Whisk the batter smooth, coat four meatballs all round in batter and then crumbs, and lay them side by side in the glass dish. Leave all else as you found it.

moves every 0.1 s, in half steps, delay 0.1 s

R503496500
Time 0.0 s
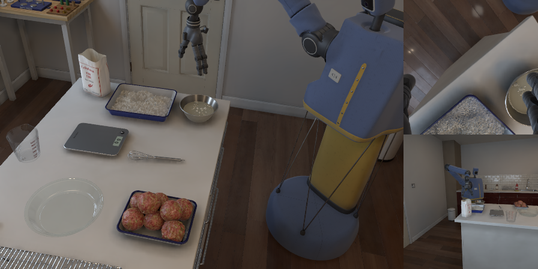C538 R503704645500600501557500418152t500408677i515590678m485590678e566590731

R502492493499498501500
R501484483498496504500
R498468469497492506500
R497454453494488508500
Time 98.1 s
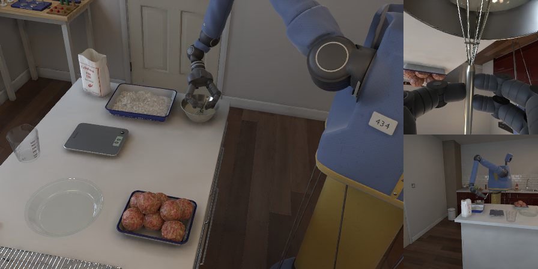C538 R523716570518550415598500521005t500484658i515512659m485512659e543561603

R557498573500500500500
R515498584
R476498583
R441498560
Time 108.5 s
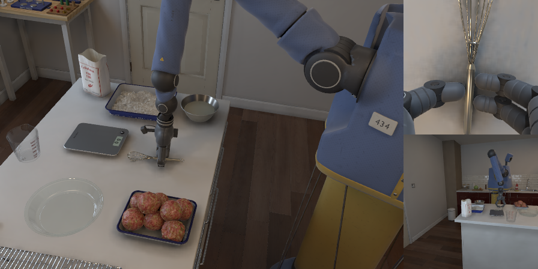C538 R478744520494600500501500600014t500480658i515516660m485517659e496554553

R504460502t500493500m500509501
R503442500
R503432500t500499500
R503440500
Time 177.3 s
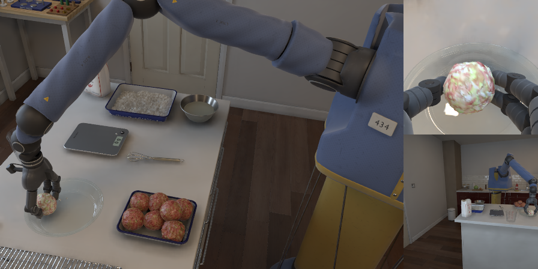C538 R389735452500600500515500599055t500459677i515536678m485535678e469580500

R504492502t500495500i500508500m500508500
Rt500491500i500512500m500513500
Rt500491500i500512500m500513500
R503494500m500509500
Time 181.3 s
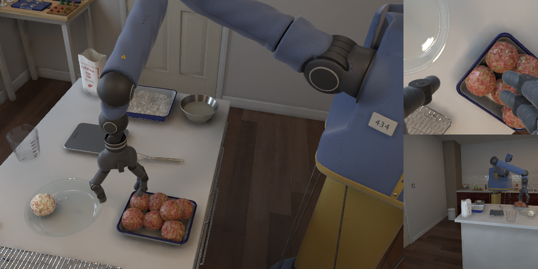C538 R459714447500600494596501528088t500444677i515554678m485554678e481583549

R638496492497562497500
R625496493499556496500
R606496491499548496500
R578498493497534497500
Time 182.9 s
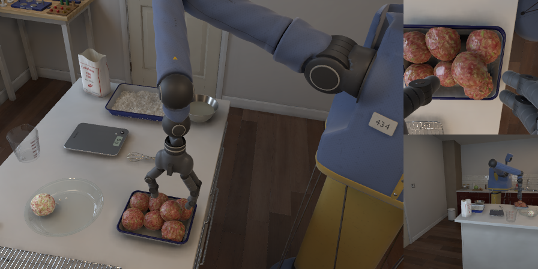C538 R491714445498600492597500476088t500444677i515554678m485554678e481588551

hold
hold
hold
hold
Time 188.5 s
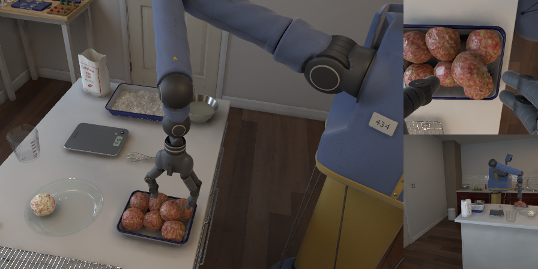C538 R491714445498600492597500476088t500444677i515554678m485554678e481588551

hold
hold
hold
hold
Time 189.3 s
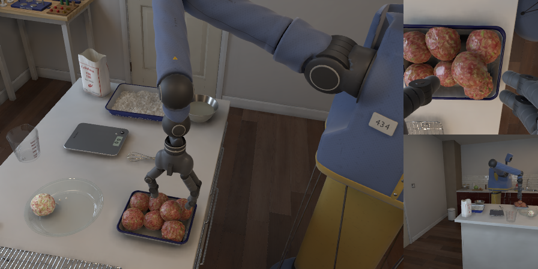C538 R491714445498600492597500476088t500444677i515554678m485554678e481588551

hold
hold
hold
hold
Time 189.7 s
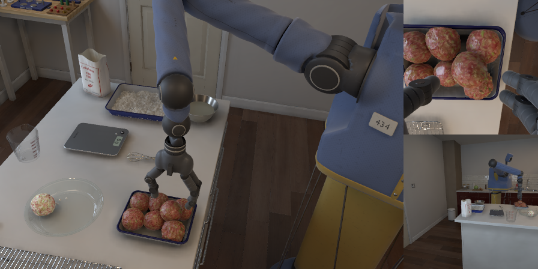C538 R491714445498600492597500476088t500444677i515554678m485554678e481588551

hold
hold
hold
hold
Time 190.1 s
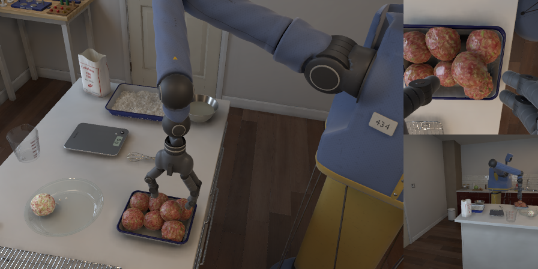C538 R491714445498600492597500476088t500444677i515554678m485554678e481588551

hold
hold
hold
hold
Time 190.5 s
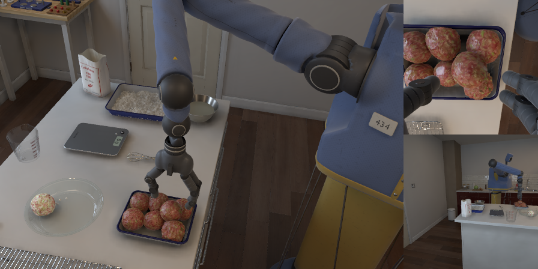C538 R491714445498600492597500476088t500444677i515554678m485554678e481588551

hold
hold
hold
hold
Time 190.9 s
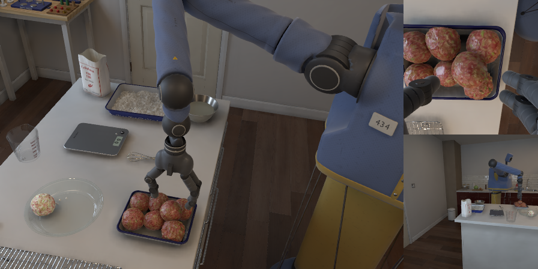C538 R491714445498600492597500476088t500444677i515554678m485554678e481588551

hold
hold
hold
hold
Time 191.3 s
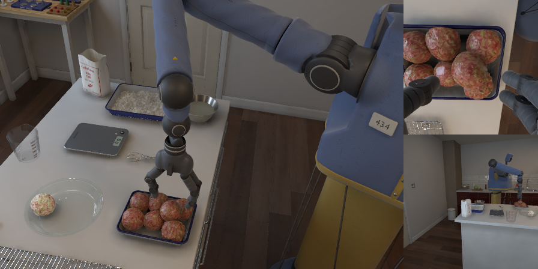C538 R491714445498600492597500476088t500444677i515554678m485554678e481588551

hold
hold
hold
hold
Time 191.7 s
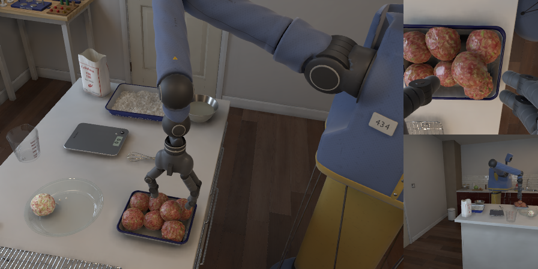C538 R491714445498600492597500476088t500444677i515554678m485554678e481588551

hold
hold
hold
hold
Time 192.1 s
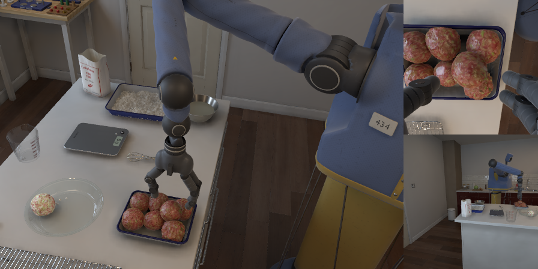C538 R491714445498600492597500476088t500444677i515554678m485554678e481588551

hold
hold
hold
hold
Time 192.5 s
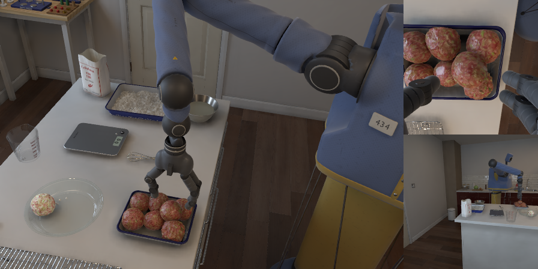C538 R491714445498600492597500476088t500444677i515554678m485554678e481588551

hold
hold
R503498500496500501500t500501500i500499500m500499500e509506524
R503500500490500504500t500504500i500497500m500497500e517506536
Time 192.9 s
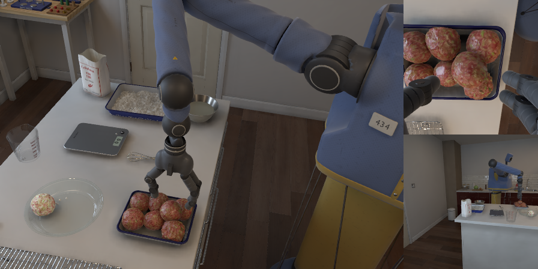C538 R491714446498600491597500476088t500444677i515554678m485554678e482588553

R504502502487500504500t500503500e521492535
R503502503487500504500t500503500
R501504501483500505500t500500499i500499500m500499500e531450531
R503508503477500505500t500500499e541426530
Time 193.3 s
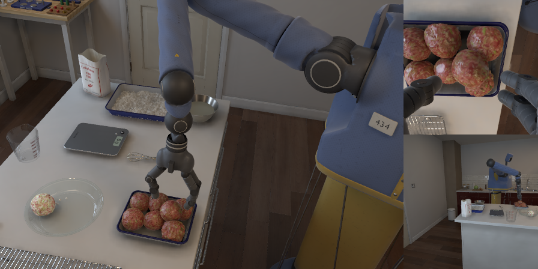C538 R491715446495598480597500476082t500447677i515552678m485552678e486584559

R500508506473500506500t500499500e547418527
R501506507471500507500e546432529
R501510507469500507500t500500501
R500522508464500509500
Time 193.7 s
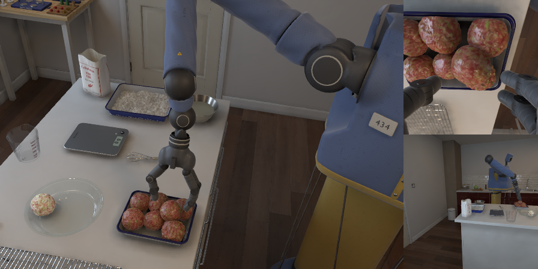C538 R491718446491592461597500476083t500446677i515552678m485552678e495571565

R500532508461500511500
R500538508467500509500
R501542507479500506500
R501536501487500504500
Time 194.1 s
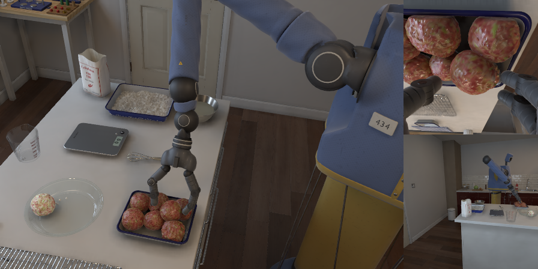C538 R491726447486581442597500476083t500447677i515552678m485552678e497576571

R503524500
R504510499
R504502502
hold
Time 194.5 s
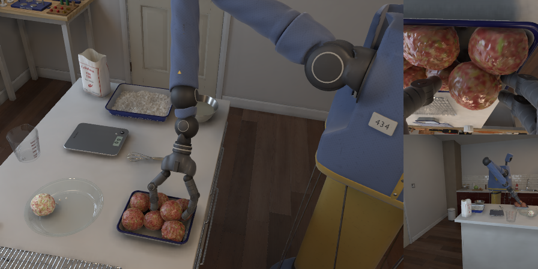C538 R491729446486579440597500476083t500447677i515552678m485552678e496579571

Ri500499500
hold
hold
hold
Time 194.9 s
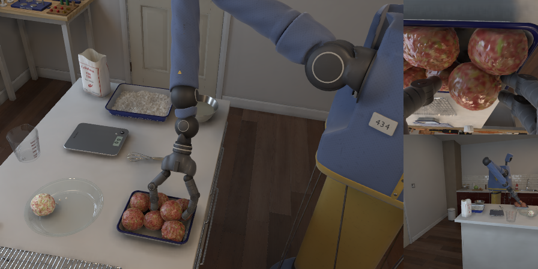C538 R491729447486579440597500476083t500447677i515552678m485552678e496579571

hold
hold
hold
Rt500501500i500498500m500498500
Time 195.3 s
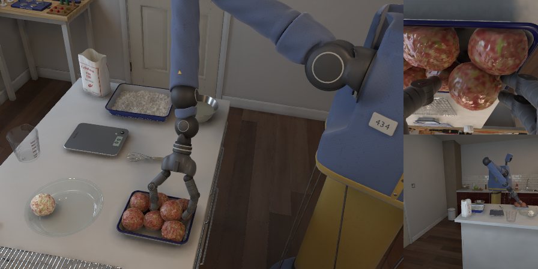C538 R491729447486579440597500476082t500447677i515552678m485552678e496579571

Rt500510500i500490500m500490500
Rt500512500i500488500m500488500
Rt500512500i500488500m500488500
Rt500512500i500488500m500488500
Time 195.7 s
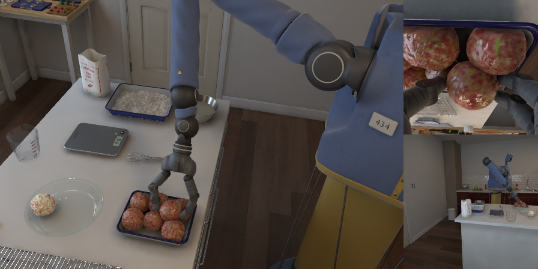C538 R491729447486579440597500476065t500456677i515544678m485543678e496579571

Rt500511500i500488500m500488500
Rt500503499i500498499m500498499
Rt500506498i500495499m500495499
Rt500507498i500495499m500495499
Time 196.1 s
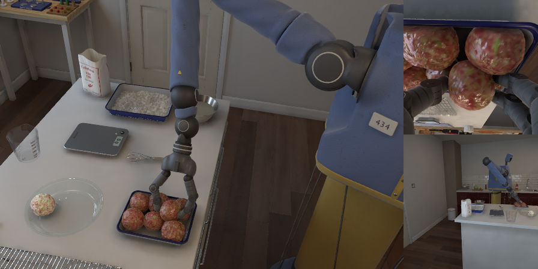C538 R491729447486579440597500476060t500459677i515542678m485541678e496579571

R503490500
R503480500
R503468509501500501500
R502456520503498500500
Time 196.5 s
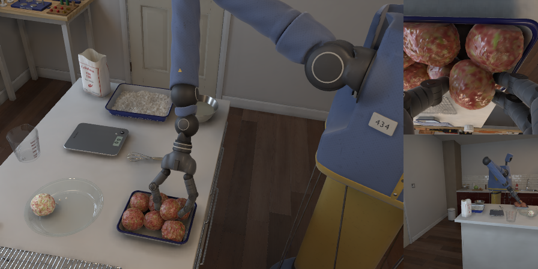C538 R490726447485579441597500476056t500461677i515539678m485539678e497575571

R500452541510494499500
R495454565516492496500
R493466586520490495500
R491480604524488497500
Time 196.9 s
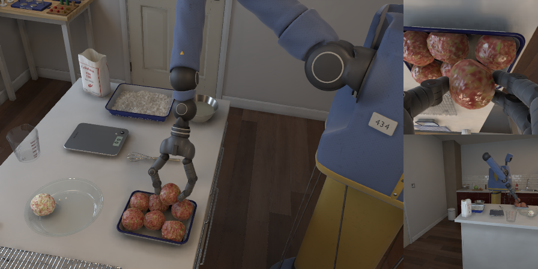C538 R489718460490585448598500481055t500461677i515539678m485539678e507557571

R492490614527486497500
R493494619528486495500
R496496619528486495500
R499496619530486497500
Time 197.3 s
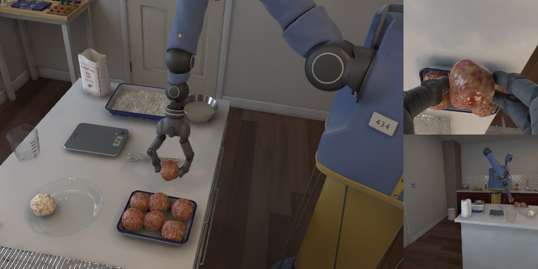C538 R487717486497594465600500491055t500461677i515538678m485539678e515541566

R503496618531486498500
R507496619531486498500
R510496619530486500500e503462456
R514496618531486501500
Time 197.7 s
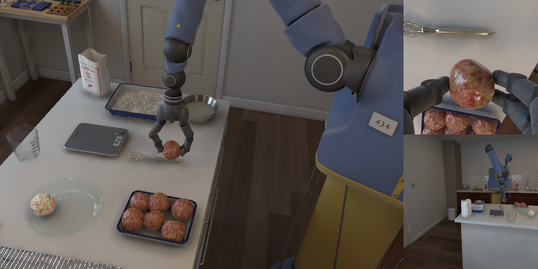C538 R488717511500599485600500502055t500461677i515538678m485539678e519531559

R520498618531486501500
R523498615531486501500
R527498617531486504500
R530498614531486504500
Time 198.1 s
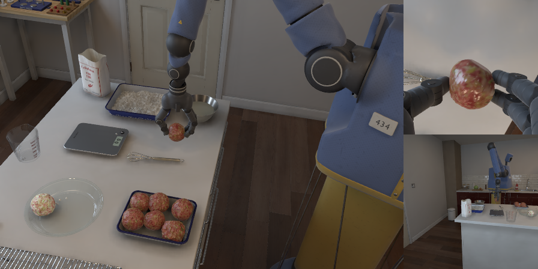C538 R492717537499600507599500512054t500462677i515538678m485539678e519525551

R535498614531486504500
R540500613530486505500
R543500613530488505500e476514486
R545500613531488507500e472520490
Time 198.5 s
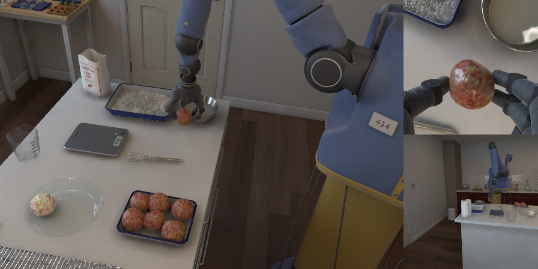C538 R499717562494596527598500522054t500462677i515538678m485538678e517525548

R547500612529486508500e473526500
R550500609529486508500
R547500601527488508500
R542500589524490508500
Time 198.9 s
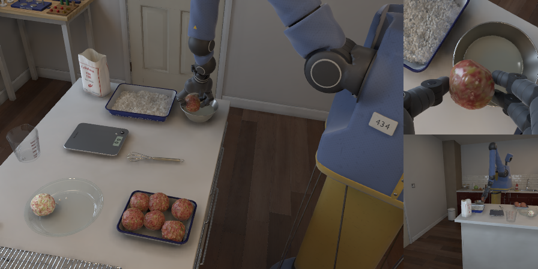C538 R508717585485589544595500532054t500462677i515538678m485538678e513530549

R533498568517492506500
R525498545513494505500
R515498522
R508498506
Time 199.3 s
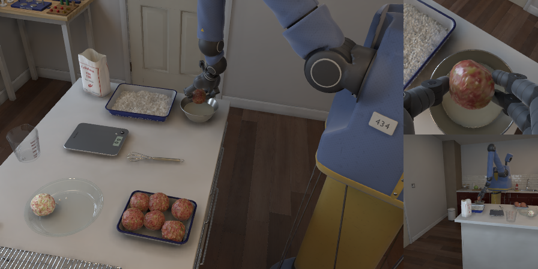C538 R513717596480584551593501536054t500462677i515538678m485538678e512534553

R501498499503500500500
hold
hold
R504496499
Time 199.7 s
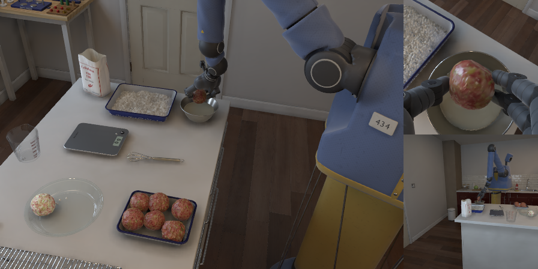C538 R513718596480583552593500536054t500462677i515538678m485538678e511534552

hold
hold
R503498497
hold
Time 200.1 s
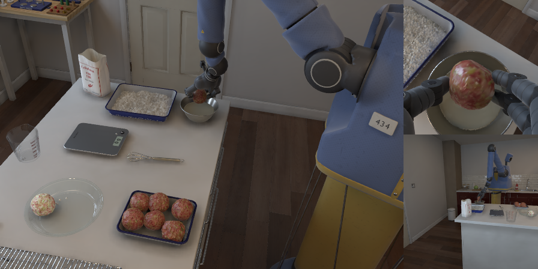C538 R513718596480583552593500536054t500462677i515538678m485538678e511534552

hold
hold
hold
hold
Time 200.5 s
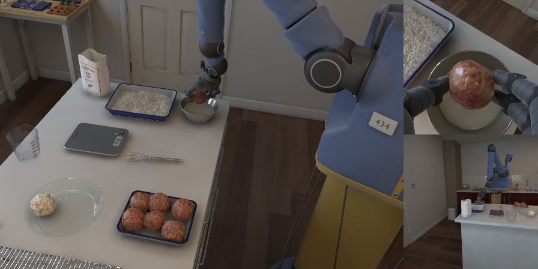C538 R513718596480583552593500536054t500462677i515538678m485538678e511534552

hold
hold
hold
hold
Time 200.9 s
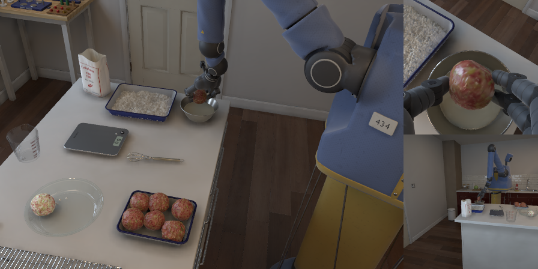C538 R513718596480583552593500536054t500462677i515538678m485538678e511534552

hold
hold
hold
hold
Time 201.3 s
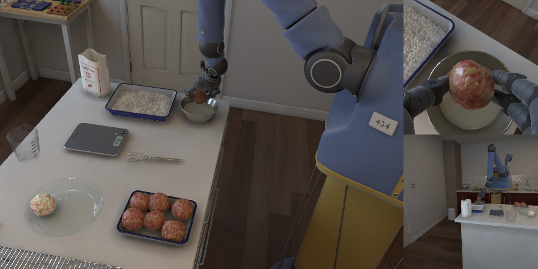C538 R513718596480583552593500536054t500462677i515538678m485538678e511534552

hold
hold
hold
hold
